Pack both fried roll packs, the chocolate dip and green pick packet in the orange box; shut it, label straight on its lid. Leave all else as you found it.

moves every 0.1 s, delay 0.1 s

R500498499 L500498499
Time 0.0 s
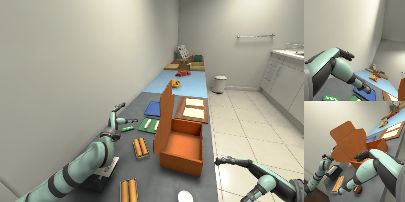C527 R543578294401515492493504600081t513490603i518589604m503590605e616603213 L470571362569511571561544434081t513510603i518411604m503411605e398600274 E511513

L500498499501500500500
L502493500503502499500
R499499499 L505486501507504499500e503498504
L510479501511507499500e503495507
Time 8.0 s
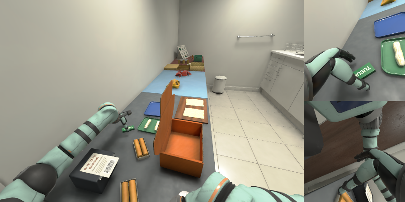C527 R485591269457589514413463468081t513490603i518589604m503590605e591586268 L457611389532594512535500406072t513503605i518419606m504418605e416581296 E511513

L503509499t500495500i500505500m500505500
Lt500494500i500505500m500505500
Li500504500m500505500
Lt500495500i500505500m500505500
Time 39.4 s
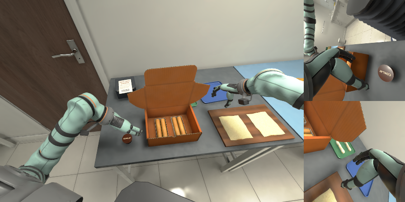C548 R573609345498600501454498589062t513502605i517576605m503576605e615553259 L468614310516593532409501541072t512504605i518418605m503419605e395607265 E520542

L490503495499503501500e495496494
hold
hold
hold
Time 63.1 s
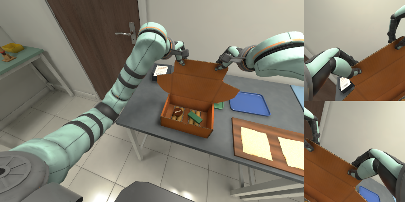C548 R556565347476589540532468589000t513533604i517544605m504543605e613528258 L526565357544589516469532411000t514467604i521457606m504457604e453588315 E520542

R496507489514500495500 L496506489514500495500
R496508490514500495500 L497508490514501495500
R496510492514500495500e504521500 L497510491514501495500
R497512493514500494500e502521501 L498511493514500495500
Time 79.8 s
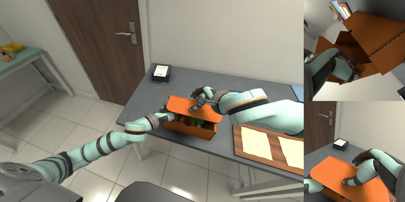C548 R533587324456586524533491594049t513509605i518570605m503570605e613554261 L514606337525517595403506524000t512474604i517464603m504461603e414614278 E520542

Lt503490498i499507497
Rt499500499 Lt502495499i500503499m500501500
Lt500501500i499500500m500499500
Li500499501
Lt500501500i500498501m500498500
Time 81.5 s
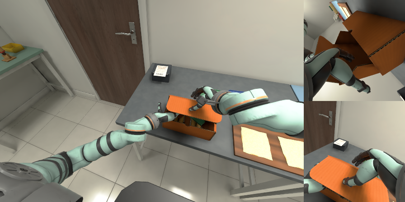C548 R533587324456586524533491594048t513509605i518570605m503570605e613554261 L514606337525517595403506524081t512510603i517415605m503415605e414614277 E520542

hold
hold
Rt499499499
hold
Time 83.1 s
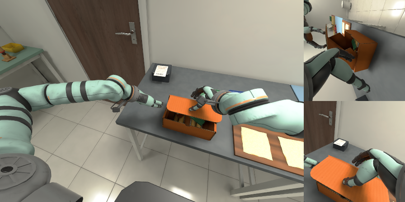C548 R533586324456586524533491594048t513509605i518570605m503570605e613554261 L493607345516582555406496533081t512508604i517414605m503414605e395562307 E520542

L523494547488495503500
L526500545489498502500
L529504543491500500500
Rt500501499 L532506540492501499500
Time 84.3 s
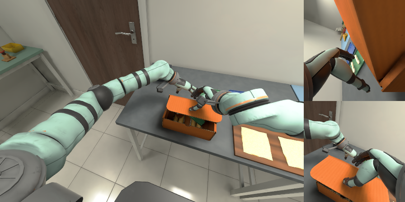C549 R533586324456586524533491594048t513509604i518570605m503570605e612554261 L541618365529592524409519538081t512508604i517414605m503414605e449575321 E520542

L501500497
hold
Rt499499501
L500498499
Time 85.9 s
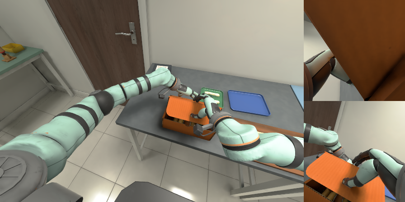C548 R535593323466577553530455584049t514509604i518570605m503570605e614568255 L541623362530592525410519539081t512508604i517414605m503414605e449580320 E520542

R499512498518501494500t498501501e495523492
R499515500517501494500e494522493
R500518502513500495500 Li501500500
R501518504504499498500
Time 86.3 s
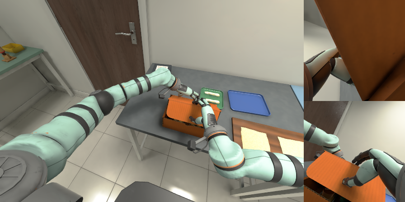C548 R535598323473564572525433570049t513509605i518570605m503570605e612578252 L541623362530592525410519539081t512508604i517414605m503414605e449579320 E520542

R501517505498500501500
R500517502497500501500
R499515499497500501500 Li501499500
R499510497495500502500e499500501
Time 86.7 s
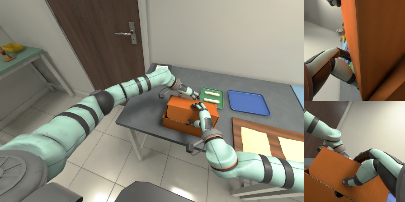C548 R536606324472565570525434571049t513509605i518570605m503570605e611581251 L541623362530592525410519538081t512508604i517414605m503414605e449580320 E520542

R499505497491500503500t498499499m500500501e501494504
R499502497486500505500t500504500i500497500m500497500e502489505
R499500497483500506500t501506500i500495500
R498502497482500506500t501500500i500501500m500497500 Li501501500
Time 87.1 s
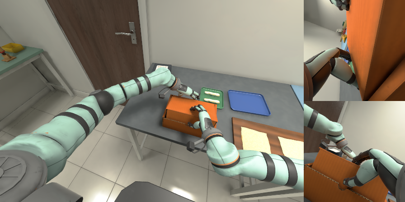C549 R535608323468574559529448581048t512510605i518568605m504572605e611580251 L541623362530592525410519539081t512508604i518413605m503414605e449580320 E520542

R498507496483500506500
R498510495486500505500i500503500m499497500
R498512495490500503500e500496503
R498512496495500502500m499496499e499499502
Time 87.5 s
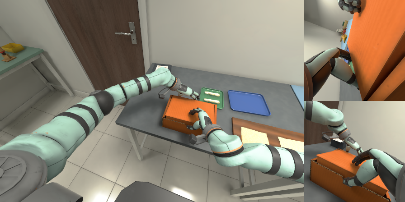C549 R534613320461583541532471590049t512510605i518570605m504572606e612576253 L541623361530592525410520539081t512508604i518414605m503414605e449580319 E520542

R499510497498500501500
hold
Li500501500
hold
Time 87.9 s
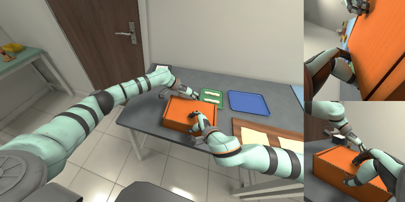C548 R534616320460583539533474591048t512509605i518570605m504571605e612576253 L541623362530592525410519539081t512508604i518414605m503414605e449580320 E520542

Li500502501
R500495499t500504500i500496500m500495501 L500495500t500495500i500506501m500505500
R500478499t500505500i500495500 L501483505t500489500i500511500m500510500
R502462498499504499500i500495500m500495500e503480508 L501470509t500488500i500510500m500512500e505482508
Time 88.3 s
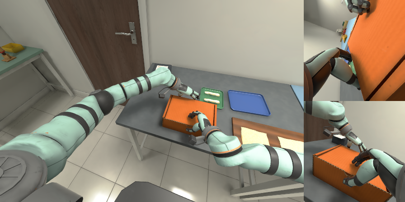C549 R534614320460583538533474591044t513511605i518568606m503568605e612576253 L541622362530592525410519539074t513505605i518419606m503416605e449579320 E520542

R508458492496512498500t500504500i500496500m500496500e499480512 L498460506499497500500t500496500i500501500m500501500e497476510
R516461488493517496500t500504500m500498500 L490460502496492501500t500499500i500499500m500501500
R528466488490514495500t500499500i500499500 L477473502492485503500t500498500m500501500
R538476491488505495500t500501500i500498500m500499500 L468489503489479504500t500492500i500504500m500504500
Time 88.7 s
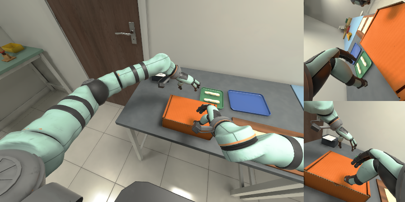C549 R540598316470588538547479586035t513516605i518563606m503564605e613568257 L538606365527593523406520529061t513497605i518424606m503423605e446570323 E520542

R546493496489492495500i500499500 L466495504488476504500t501487500i500507500m500505500
R550507498491481496500 L465496504489475503500t500499500i500501500m500503500
R551514497495477497500 L464496504491474503500t500504500i500499500m500501500
R549517495498477497500 L463497504493473502500
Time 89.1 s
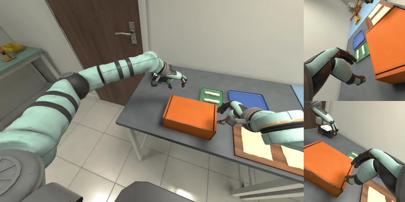C549 R560597314472594519532490594034t513516605i518562606m503563605e624556242 L523605367515598515402516490049t513490605i518428606m503427605e432563324 E520542

R548518493501478496500 L462497504494473501500
R547518491502480496500 L461496504494473500500
R547518488503484496500 L461496504496472500500
R541515488504488496500 L462497504498472499500
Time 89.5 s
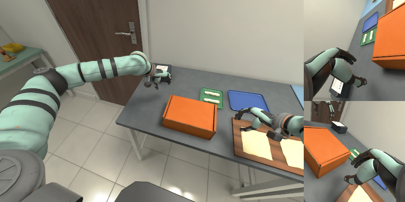C549 R581606311472595511500488599034t513516605i518562606m503563605e630549223 L506604369508599512414513450054t513494605i518427606m503427605e417557321 E520542

R523508493502493498500e501490491 L462497504500473498500
R507501498 L461497504502473497500
L461497504505473496500
R498499499 L463497503507473495500
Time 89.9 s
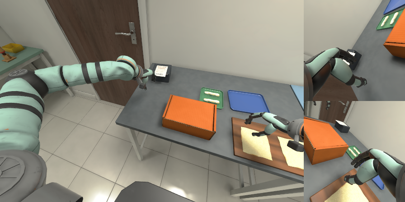C548 R590609309473596512491486599034t513516605i518562606m503563605e631545217 L489603371506598516442517420054t513494605i518427606m503427605e406554316 E520542

L465497502509474495500
L466497501512476496500
L468498501515477496500
L470499501516477496500
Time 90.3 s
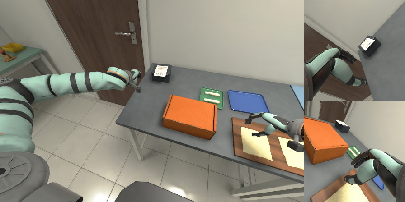C548 R590609309473596511491486599034t513516605i518562606m503563605e631545217 L473602373504594534477534409055t513494605i518427606m503427605e397557310 E520542

L471499501518479497500e497517494
L473499501520480499500
L475500501521481500500
L479500500519484501500
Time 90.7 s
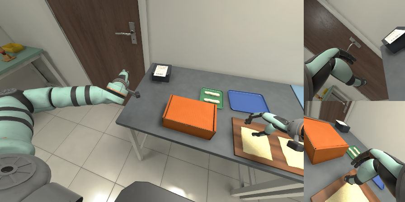C548 R590609309473596511491486599034t513516605i518562606m503563605e631545217 L461601375494581559507559420055t513494605i518427606m503427605e395564307 E520542

L488501499511491501500
hold
hold
hold
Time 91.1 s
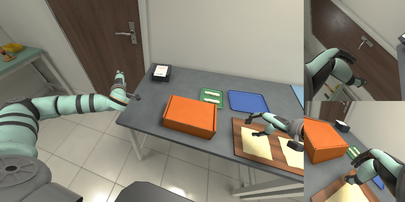C548 R590609309473596511491486599034t513516605i518562606m503563605e631545217 L456601375486572568515569430055t513494605i518427606m503427605e395571305 E520542

B500501498
B499505489
B498512475
B497519460
B496525447
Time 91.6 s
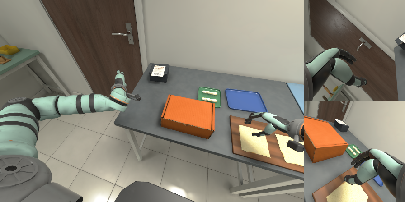C548 R590609309473596511491486599034t513516605i518562606m503563605e630545217 L456601375486572568514569430055t513494605i518427606m503427605e394571305 E520542

B495530438
B495533433
B495534431
B495532433
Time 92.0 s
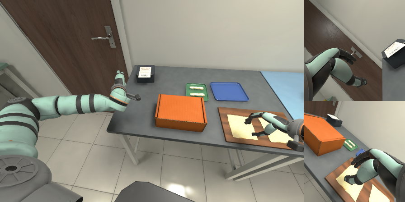C548 R590609309473596511491486599034t513516605i518562606m503563605e631545217 L456601375486572568515569430055t513494605i518427606m503427605e396571305 E520542

B496529439
B496525449
B497519461
B498511476
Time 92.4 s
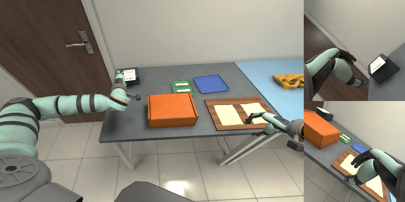C548 R590609309474596511491486599034t513516605i518562606m503563605e632545217 L456601375486572568515569429055t513494605i518427606m503427605e396571305 E520542

hold
hold
hold
L500498499
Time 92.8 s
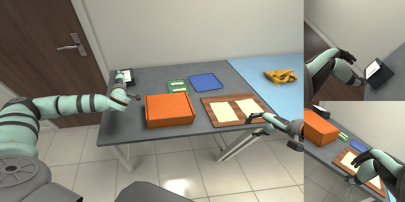C548 R590609309474596511491486599034t513516605i518562606m503563605e631545217 L456601375486572568515569429055t513494605i518427606m503427605e396571305 E520542

hold
hold
hold
hold
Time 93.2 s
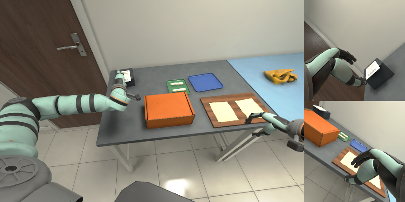C549 R590609309474596511491486599034t513516605i518562606m503563605e631545217 L456601375486572568515569429055t513494605i518427606m503427605e396571305 E520542

L497517511508500501500t500499500m500501500
L494534523515499503500t500495500i500503500m500505500
L493537528516500503500e520524504
L493532528513500503500t500496500i500503500m500505500e522518507
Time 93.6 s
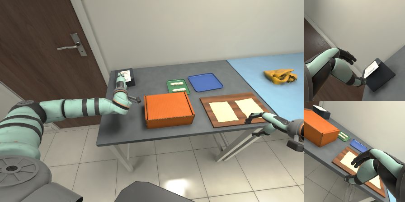C548 R590609309473596511491486599034t513516605i518562606m503563605e631545217 L455608381484564575514577438052t513493605i518427606m503429605e399577305 E520542

L494521527508500502500t500496500i500504500m500505500
L494510526t500496500m500505500
L494502522t500496500i500504500m500505500
L496499516t500496500i500505500m500505500
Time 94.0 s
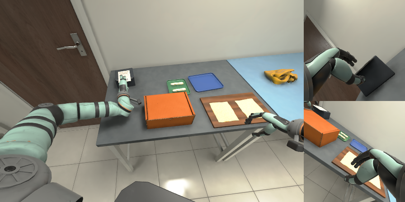C549 R590609309474596511491486599034t513516605i518562606m503563605e631545217 L452618393482553583511585448042t513488605i518432606m503435605e406581308 E520542

L498498509t500496500i500505500m500505500
Lt500496500i500506500m500505500
L499499500501500500500t500496500i500506500m500505500
Lt500496500i500507500m500505500
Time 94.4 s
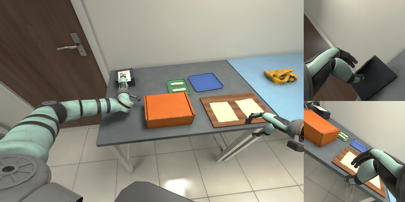C549 R590609309473596511491486599034t513516605i518562606m503563605e631545217 L451619398482553583511585448031t513483605i518438606m504441605e408581309 E520542

Lt500495500i500507500m500505500
Lt500495500i500507500m500505500
Lt500495500i500507500m500505500
Lt500495500i500507500m500505500
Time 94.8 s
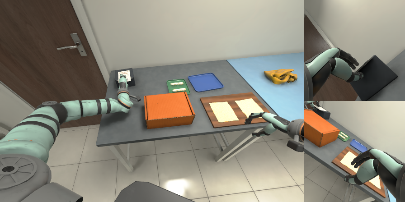C549 R590609309473596511491486599034t513516605i518562606m503563605e631545217 L451619398482553583511585449019t513478605i518446606m504447605e408581309 E520542

Lt500495500i500507500m500505500
Lt499494500i500507499m500505500
Lt499494500i500506499m500505500
Lt500494500m500505500
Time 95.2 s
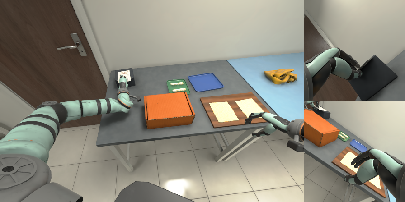C549 R590609309473596511491486599034t513516605i518562606m503563605e631545217 L451619398482553583511585449006t513472605i518454606m504453605e408581309 E520542

L499498499i500502500m500502500
Lt501494498i500504499m500502499
Lt501490496i499508497m500503497
Lt501488495i499510496m500505497
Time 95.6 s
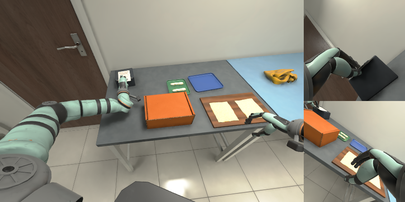C548 R590609309473596511491486599034t513516605i518562606m503563605e631545217 L451618398482553583511585449001t513469605i518456606m503455606e408581309 E520542

hold
hold
Li499510496
Lt501491497
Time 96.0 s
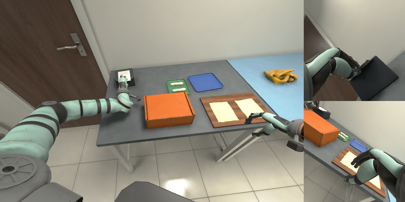C548 R590609309473596511491486599034t513516605i518562606m503563605e631545217 L451618398482552583511585449000t513467604i518456606m503455605e408581309 E520542

hold
hold
R482498516499490496500 L500493498
R465497533499479492500 L500485497
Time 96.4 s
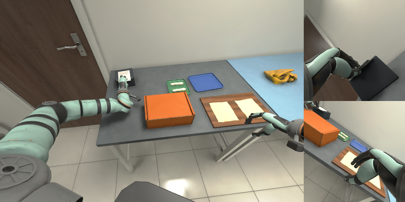C548 R590609310474596511489486598034t513516605i518562606m503563605e631545217 L451618398482552583511585449000t513467604i519457606m503456605e408581310 E520542

R459496538499476491500 L501477494e491487501
R459496537500476491500 L501469491e489483501
R460495536501476491500 L501464489e488483500
R460496536502476492500 L502461488e489484499
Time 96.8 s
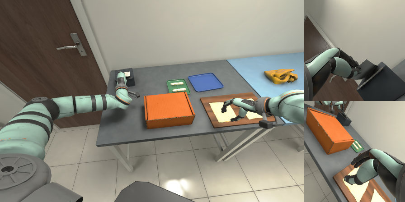C549 R572609326485599501453492588034t513516605i518562606m503563605e626551239 L451607395482553583511585448000t513467604i518458605m503457605e404576309 E520542

R460497536503476492500 L504460486e490484499
R460496536504476493500 L508462482500501500500
R460497537505476493500 L522475476500503499500
R461497537505476493500 L536488471500504498500
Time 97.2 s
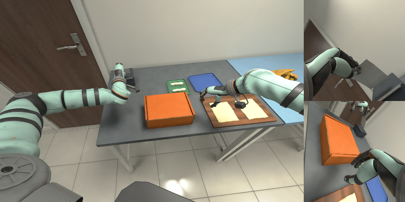C549 R555608343496600501423496564034t513516605i518562606m503563605e612555262 L455592388484553583511585448000t513467604i518458605m503457605e399569308 E520542

R462497536506476493500 L543494469499504498500e519517507
R464497533507478494500 L546495469499503499500e526519509
R478498519505487496500 L547495469500502499500e532525508
L546494468500501498500e537529505
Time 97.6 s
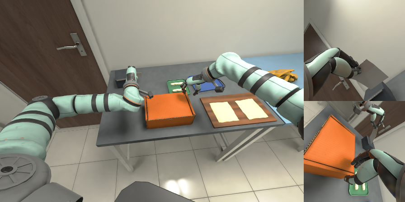C549 R539607358503600509406500533034t513516605i518562606m503563605e588559279 L474590375489555583510584446000t513467604i518458605m503457605e407576310 E520542

L547495467499500498500e542530503
R502498498 L547497467499500498500e546530500
L546502467e548529496
L544505468500499499500e549526492
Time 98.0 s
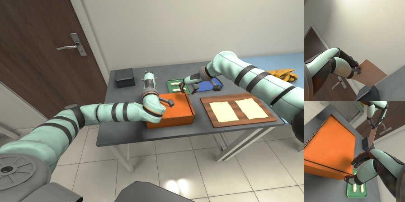C549 R538607358503599510406500533034t513516605i518562606m503563605e585558281 L494589361491556582513582445000t513467604i518458605m503457605e424589311 E520542

L543508468499499498500e548522488
L540509469
L525505480500501499500
L508501493
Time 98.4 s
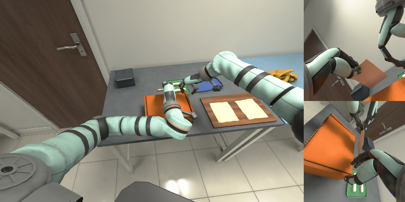C549 R538607358504599510406500533034t513516605i518562606m503563605e585558281 L512593349491557581515582444000t513467604i518458605m503457605e445600306 E520542

hold
hold
hold
hold
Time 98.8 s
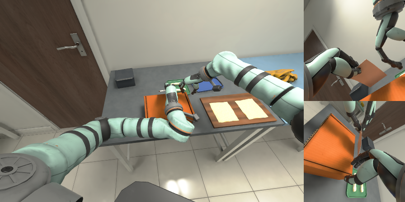C549 R538607358504599510406500533034t513516605i518562606m503563605e585559281 L513593348492557582515582444000t513467604i518458605m503457605e447601305 E520542

Lt500491497m501504498
R500498497
hold
hold
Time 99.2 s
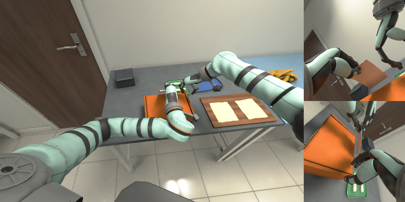C549 R538607358504599510406500533034t513516605i518562606m503563605e585558281 L513593348492557582515582444000t513467604i518459605m504457605e446601305 E520542

hold
L500505496
L500512493
L500515490498500500500
